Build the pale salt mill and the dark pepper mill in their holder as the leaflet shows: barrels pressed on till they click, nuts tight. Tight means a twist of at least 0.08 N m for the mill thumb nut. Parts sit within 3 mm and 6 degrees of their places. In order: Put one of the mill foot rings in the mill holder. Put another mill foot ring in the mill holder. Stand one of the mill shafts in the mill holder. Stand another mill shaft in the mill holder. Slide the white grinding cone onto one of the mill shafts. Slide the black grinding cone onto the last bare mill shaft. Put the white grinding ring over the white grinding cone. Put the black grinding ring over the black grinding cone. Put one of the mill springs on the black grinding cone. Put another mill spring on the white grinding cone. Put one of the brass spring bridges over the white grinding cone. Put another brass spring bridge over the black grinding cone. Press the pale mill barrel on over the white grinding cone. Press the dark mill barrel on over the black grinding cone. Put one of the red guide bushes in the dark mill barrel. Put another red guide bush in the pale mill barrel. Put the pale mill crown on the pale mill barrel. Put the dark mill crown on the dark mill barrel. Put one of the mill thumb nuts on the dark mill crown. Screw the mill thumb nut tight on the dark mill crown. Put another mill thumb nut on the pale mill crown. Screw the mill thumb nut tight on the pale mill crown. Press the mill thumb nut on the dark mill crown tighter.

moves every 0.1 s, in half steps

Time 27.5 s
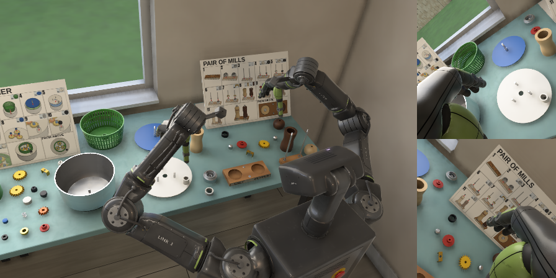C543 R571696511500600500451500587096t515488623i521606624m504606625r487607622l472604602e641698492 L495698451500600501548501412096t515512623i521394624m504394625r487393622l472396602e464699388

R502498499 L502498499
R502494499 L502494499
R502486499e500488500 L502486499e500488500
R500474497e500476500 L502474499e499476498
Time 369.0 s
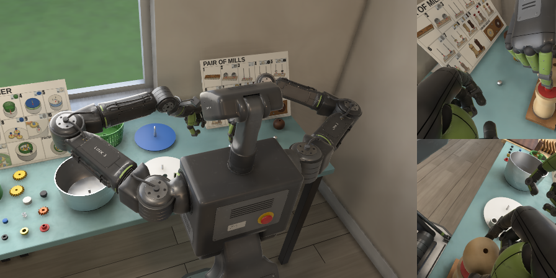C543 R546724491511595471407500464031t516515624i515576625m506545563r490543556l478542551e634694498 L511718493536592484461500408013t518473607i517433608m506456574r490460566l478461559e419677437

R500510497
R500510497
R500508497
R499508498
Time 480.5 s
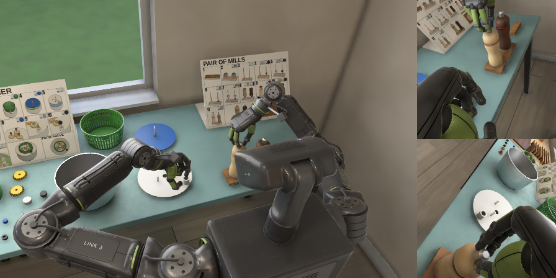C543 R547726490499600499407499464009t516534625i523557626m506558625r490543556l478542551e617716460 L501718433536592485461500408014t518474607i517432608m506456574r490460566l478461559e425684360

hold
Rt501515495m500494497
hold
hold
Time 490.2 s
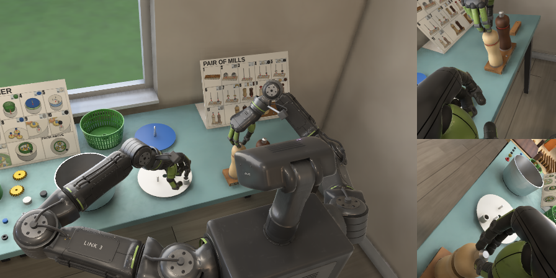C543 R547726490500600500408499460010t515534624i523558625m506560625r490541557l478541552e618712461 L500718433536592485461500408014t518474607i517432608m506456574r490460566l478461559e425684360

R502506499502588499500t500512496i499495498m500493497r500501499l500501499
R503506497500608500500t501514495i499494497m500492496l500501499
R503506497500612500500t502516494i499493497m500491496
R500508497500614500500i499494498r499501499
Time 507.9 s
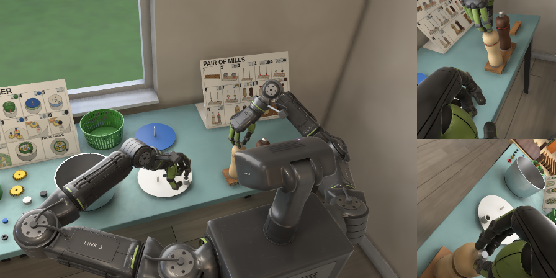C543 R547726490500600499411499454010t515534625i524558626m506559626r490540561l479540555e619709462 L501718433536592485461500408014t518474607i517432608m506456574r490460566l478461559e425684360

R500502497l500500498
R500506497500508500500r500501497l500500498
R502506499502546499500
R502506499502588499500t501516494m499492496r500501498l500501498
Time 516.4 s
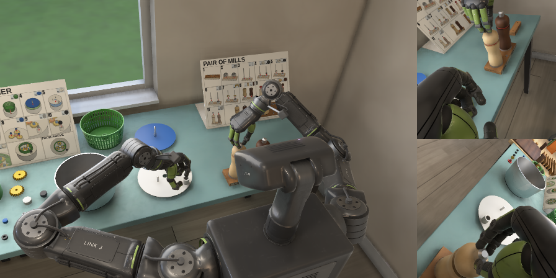C543 R547726490500600499411499454010t515535624i524559625m506559625r491540564l479539558e620709462 L501718433536592485461500408014t518474607i517432608m506456574r490460566l478461559e425684360

Rt501512496i499493498m500494497r500500497
Rl500500498
Rr500500497l500500498
Rl500500498
R500502497r500500497l500501498
R500506497500508500500
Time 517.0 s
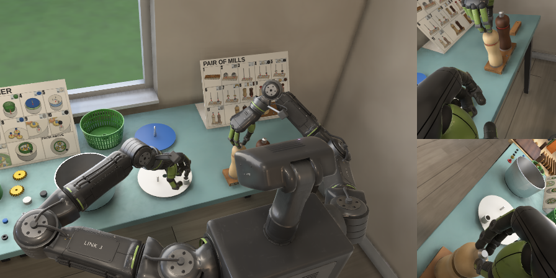C543 R547726490500600499411499454010t515534624i524559625m507559625r491540559l479540554e620709462 L501718433536592485461500408014t518474607i517432608m506456574r490460566l478461559e425684360

R502506499502548499500m499494498r499501498l500501498
R502506499502588499500t501514495m499493497l500501498
R503506497500606500500t502516494i498493497m499492497
R503506497498608501500t502517494i498492497m500491497r500501499
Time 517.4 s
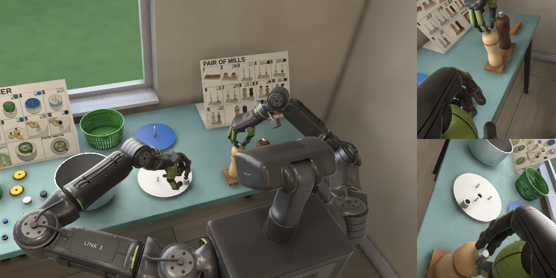C543 R547727490500600500400500506009t515535624i524559625m506559625r490541557l478541552e630711459 L501718433536592485461500408014t518474607i517432608m506456574r490460566l478461559e425684360

R502506499501608502500
R500506497501608502500r500502499
R500506497500610500500
R500506497500610500500t501514496i498493498m499492497
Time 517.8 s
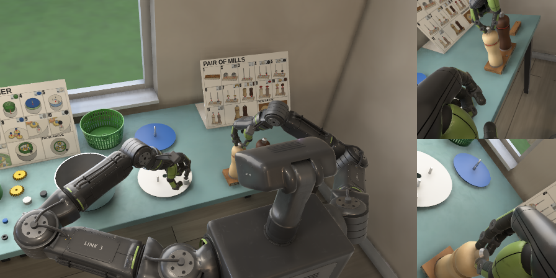C543 R547727490499600500435500576009t515535624i524559625m506559625r490542556l478542551e632711458 L501718433536592485461500408014t518474607i517432608m506456574r490460566l478461559e425684360

R499504498500576500500t501506498i499497499m500497499r500499500
R500500497t500499500i500501500m500501500
R504498499t500497500i500503500m501503500
R504496499500498500500t500497500i500503500m500503500
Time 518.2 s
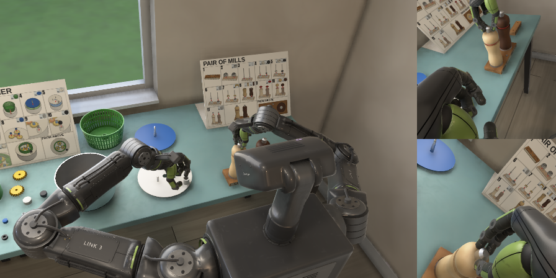C543 R547727490499600500464500593012t515533624i524560625m506561625r490541556l478542551e626711460 L500718433536592484461500408014t518474607i517432608m506456574r490460566l478461559e425684360

R503494497500464500500
R503494497500420500500i500501500m500501500
R503496500500396500500i500501500m500502500r500500503l500499502
R503496500500392500500i500501500r500499504l500499504
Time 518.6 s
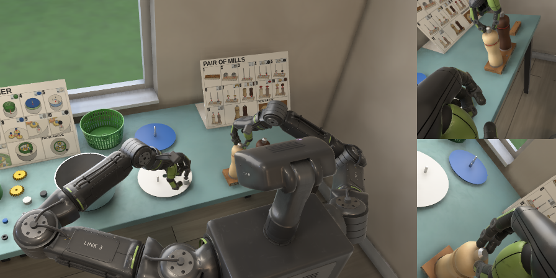C543 R547726490500600499431500573016t515531624i524562625m506563625r490541556l478541551e632711458 L501718433536592485461500408014t518474607i517432608m506456574r490460566l478461559e425684360

R502496499501392502500t500499500i500501500m500501500r500499503l500499503
R500496500500392503500t500500501i500499500m500499500r500499505l501499505
R500498500498392501500t500503501i500495500m500495500r500500506l501499505
R500498500500390500500m500495500
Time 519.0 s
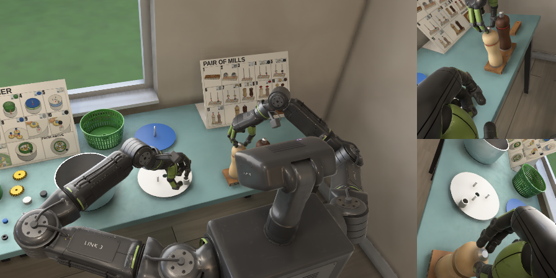C543 R547726490500600499400500490016t515531625i524562625m506563625r490540563l479540557e628710460 L501718433536592485461500408014t518474607i517432608m506456574r490460566l478461559e425684360

R499496498501418502500t500506500i500495500m500495500
R500496497501462502500t500503499i500499500m500499500
Rt501510497i499497499m500497498r500500499l500500499
R503498497t502517494i498493497m500493496r500500497l500500497
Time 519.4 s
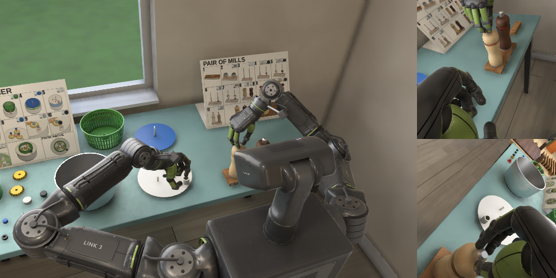C543 R547726490499600500411499454012t515533625i524559626m506560626r490541565l479539559e620708462 L500718433536592485461500408014t518474607i517432608m506456574r490460566l478461559e425684360

R502502499t502520493i498491496m499491495
R502506499m499491496r500500497
R502506499500530500500i498490497m499491496r500500497l501501498
R502506499500574500500i498491497l501501498
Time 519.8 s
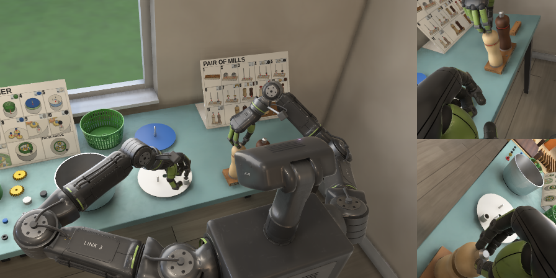C543 R547727490499600500408500462009t514535624i524558625m506560625r490540562l479540556e622709461 L500718433536592485461500408014t518474607i517432608m506456574r490460566l478461559e425684360

R503506497500602500500r500500497l501501498
R503506497500610500500r500500497l500500498
R502506499500608500500
R500506497500608500500r500501497l500500498
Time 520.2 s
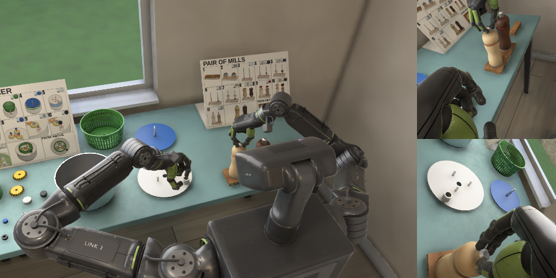C543 R547727490500600500407500537009t514535624i524557625m506560625r490540559l479540554e633711458 L501718433536592485461500408014t518474607i517432608m506456574r490460566l478461559e425684360

R500506497500608500500
R500506497500610500500
R499506498501592502500t502511497i499496499m500495498
R502502499501550502500t500501500i500499500m500499500r500499501l500500501
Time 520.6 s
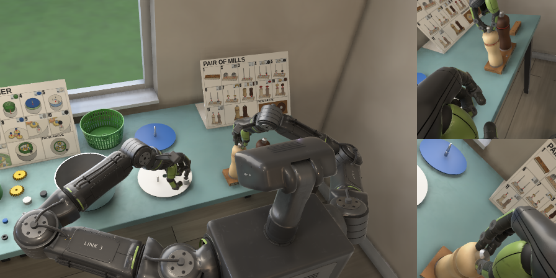C543 R547727490499600500458499591009t513535624i524557625m506560625r490541557l479540552e627711460 L500718433536592485461500408014t518474607i517432608m506456574r490460566l478461559e425684360

R503500497t500498500i500502500m500502500
R503496497t500496500i500504500m500504500
hold
R502496499
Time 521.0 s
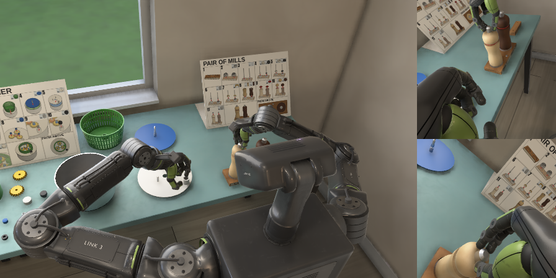C543 R547727490499600500464500593015t513531624i524560625m506563625r491540558l478540553e626710460 L501718433536592484461500408014t518474607i517432608m506456574r490460566l478461559e425684360

R502496499t501499500m500499500r500500502l500500502
Ri500501500m500499500
Rt502499500i500502500r499501505
R502498499500480500500m500501500r500500504l500500502e517494496
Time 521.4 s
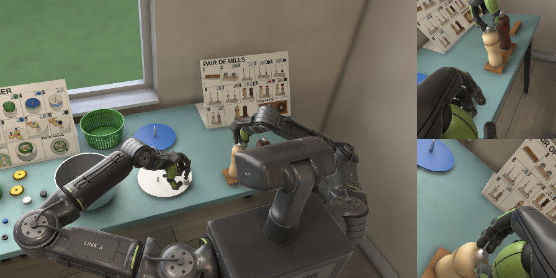C543 R547726490499600500464500593018t514530624i524562625m506563625r490540560l478540555e626710460 L501718433536592485461500408014t518474607i517432608m506456574r490460566l478461559e425684360

R502498499499436498500
R503496497499402498500r500500502l500500502
R504496499500392500500r500500502
R503496500500392503500l500500502
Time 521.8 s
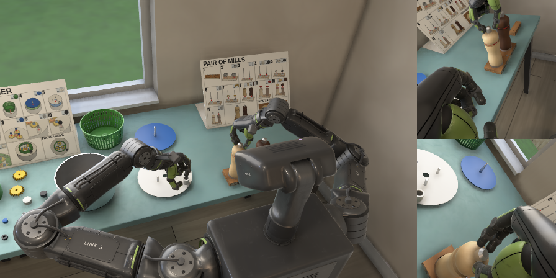C543 R547726490501600499417501555019t515529624i524564625m506564625r490540564l478540557e633709458 L501718433536592485461500408014t518474607i517432608m506456574r490460566l478461559e425684360

R500498500500392503500r500500502
R499498498500392503500t500505500i500496500m501496500l501499502
R500496500500392503500
R500496500501404502500t500505500i500496500m500496500
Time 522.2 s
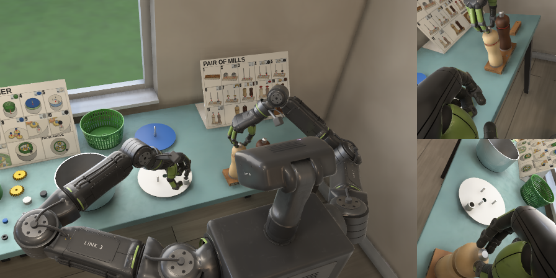C543 R547726490500600499402500478014t515532624i524561625m507561625r490540566l479540559e626709460 L501718433536592485461500408014t518474607i517432608m506456574r490460566l478461559e425684360

R500498497500444500500t500500499i500496500m500495500
R502498496500480500500t500503499i500499500m500499500
R503498497t501510497i499497499m500497498r500500498l500500499
R502500499t502518495i499495498m499495497r500500497l500500497
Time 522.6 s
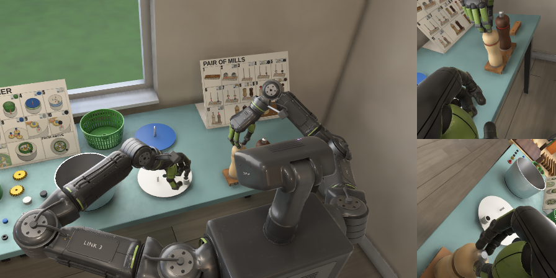C543 R547726490499600499411499454012t515533624i524560625m507560625r490540566l479539559e620708462 L501718433536592485461500408014t518474607i517432608m506456574r490460566l478461559e425684360

R502504499t502519493i498492497m499492496
R502506499502516499500t501518494m499491496r500500497
R502506499502558499500t501516494i498491497r500500497l501501498
R502506499500594500500l501501498
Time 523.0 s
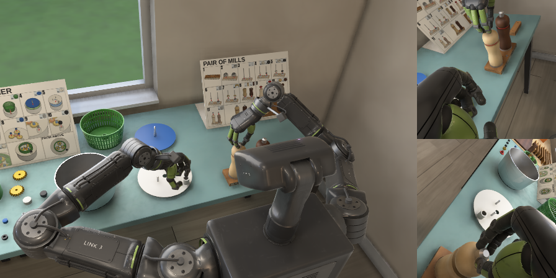C543 R547727490500600500404500471009t515536624i523559625m505560625r490540562l479540556e624709461 L500718433536592485461500408014t518474607i517432608m506456574r490460566l478461559e425684360

R503506497500606500500r500500497l501501498
R503506497500608500500i499492497l500500498
R500506497500608500500r500500497l500500498
R497506497500608500500
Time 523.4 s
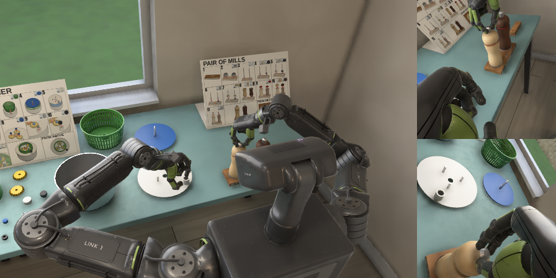C543 R547727490500600500412500548008t514536623i524558625m505560625r491540559l479540553e634710458 L501718433536592485461500408014t518474607i517432608m506456574r490460566l478461559e425684360

R499506498501610502500r499501498l500501498
R500504497501606502500t502512496i499495498m500493497
R500502497501568502500t501504499i500498499m500498499r500500501l500500501
R502498499500524500500t500499500i500501500m500501500
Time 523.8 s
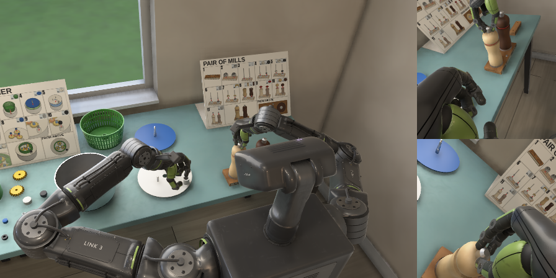C543 R547727490499600500462499593008t514536623i524558625m505560625r490541557l478541552e627710460 L500718433536592485461500408014t518474607i517432608m506456574r490460566l478461559e425684360

R504496499t500497500i500503500m500503500l500499501
R503494497500494500500
R502492499500454500500
R502494499500412500500
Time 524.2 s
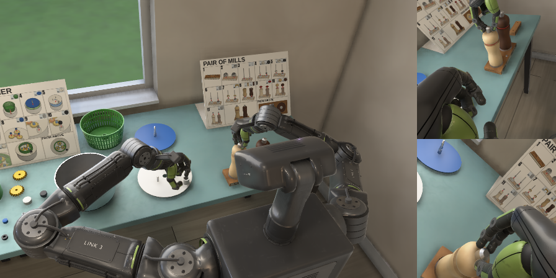C543 R547727490500600499451500587014t514533624i524561625m505563625r490540559l478540553e629709459 L501718433536592485461500408014t518474607i517432608m506456574r490460566l478461559e425684360

R504496499500394500500
R504496499501392502500
R503496500500394503500m500499500
R500498500498394501500t501501501i500499501m501498501r500500506l501499506
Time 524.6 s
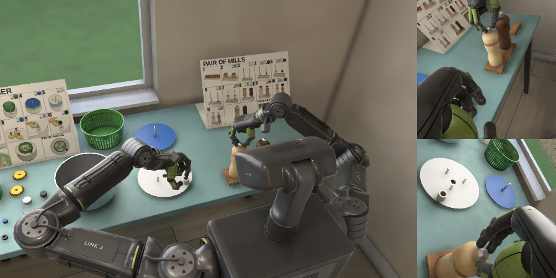C543 R547726490500600499404500526014t514533623i524561625m505563625r490540559l478540553e633710458 L501718433536592485461500408014t518474607i517432608m506456574r490460566l478461559e425684360

R500498500500392500500t501502501i500498501m501496501r500500507l501499507
R500496500501392502500t501503501i500497501
R499496498501426502500t500499500i499495500m500500499
R500498497501470502500t500503499i499498499m500498499
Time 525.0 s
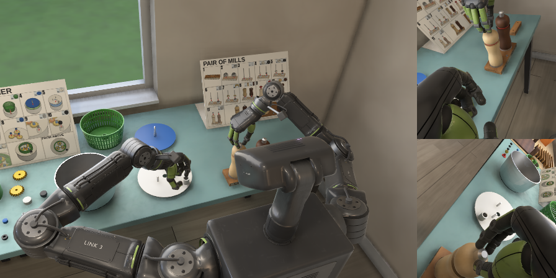C543 R547726490500600500410499457013t515533625i524560626m506561626r490540566l479539560e621708462 L500718433536592484461500408014t518474607i517432608m506456574r490460566l478461559e425684360

R503500497500494500500t501511497i499496498m500494498r500500499l500500499
Rt501517495i499495498m500492498r500500497l500500497
Rt501515495
Ri499494498m499493497r500500497l501500497
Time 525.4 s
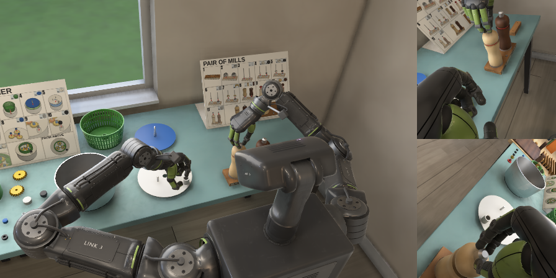C543 R547726490500600499411499455010t515535624i524559626m506560626r491540563l479539557e620708462 L501718433536592485461500408014t518474607i517432608m506456574r490460566l478461559e425684360

Rt501513496r500500497l501501497
hold
Rr499500497l500500498
Rr499500497l500500498
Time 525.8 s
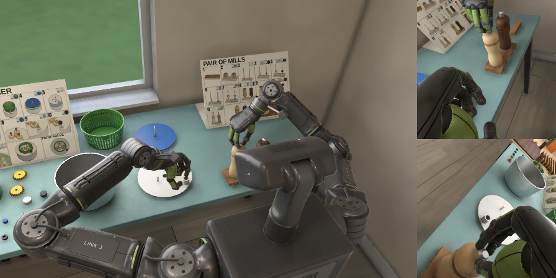C543 R547726490500600499411499455010t515535624i524559625m506560626r490540560l479540554e620708462 L501718433536592485461500408014t518474607i517432608m506456574r490460566l478461559e425684360

R502502499
R502506499500502500500r500501498l500501498
R502506499502538499500t501514495m500492496r500501498l500501498
R503506497502582499500t501516495i499494498
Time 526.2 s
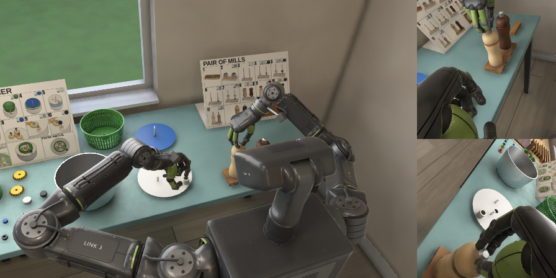C543 R547727490500600500404500473009t515535624i524558625m506560625r490541557l478541552e623709461 L500718433536592485461500408014t518474607i517432608m506456574r490460566l478461559e425684360

R503506497500604500500t501518494i498493498m500491496r500501499l500501499
R503506497498608501500m500490496r500502499e558500479
R500506497500608500500
R500506497500606500500
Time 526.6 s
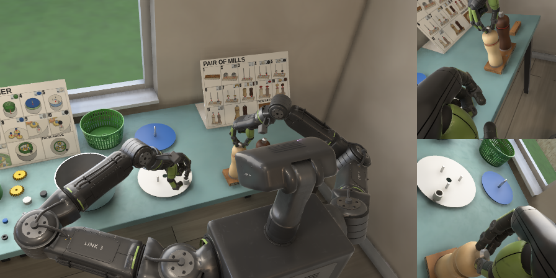C543 R547727490500600500413500550009t515535624i523558625m506560625r490543556l478542551e634709458 L501718433536592485461500408014t518474607i517432608m506456574r490460566l478461559e425684360

R500506497501610502500
R500508497500612500500m500490496
R500506497500584500500t501508497i500497499m500495498
R502502499500540500500t500499500i500501500m499500500
